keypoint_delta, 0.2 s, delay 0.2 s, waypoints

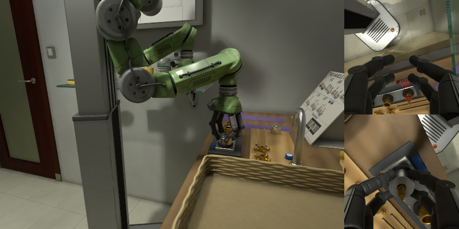R 185 272 708, 0 100 1, -63 0 78, 19, tips 19 -17 145, 18 18 145, -18 19 146, -18 -19 146. L 66 154 1005, 0 100 0, 64 0 77, 24, tips 18 20 147, 18 -20 147, -18 -20 147, -18 20 147. Base. Camera 345, 0 26 97, 100 1 0

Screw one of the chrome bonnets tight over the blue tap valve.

R501499501471500506529500493t499514494i500477490m500475489r500525489 L501500501500501502495500495t500500501i500500500m500500500r500500500 B500500500
